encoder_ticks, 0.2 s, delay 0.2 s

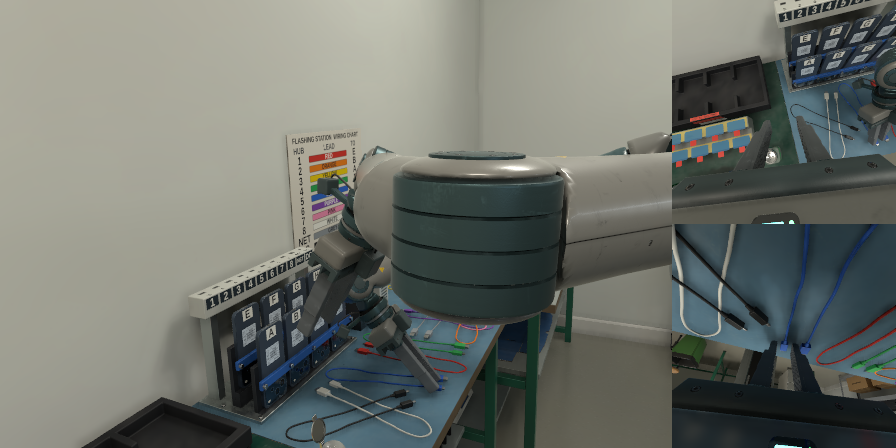R joints 73 -1 -102 52 -71 99 -139, 529 15 18, -60 -14 -79, 22 -97 0, 25. L joints 97 63 -95 125 -113 73 -119, 612 312 261, 50 -5 -87, -10 -100 0, 46. Torso joints 703. Base. Camera 221 917 566, 49 -85 -21, -87 -49 -5
2884,2031,883,2639,1240,3175,468,25,3150,2762,965,3474,760,2880,695,46,703,0,0,2048

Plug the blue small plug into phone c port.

2885,2032,884,2642,1241,3177,470,0,3149,2762,965,3474,760,2880,695,46,703,0,0,2048
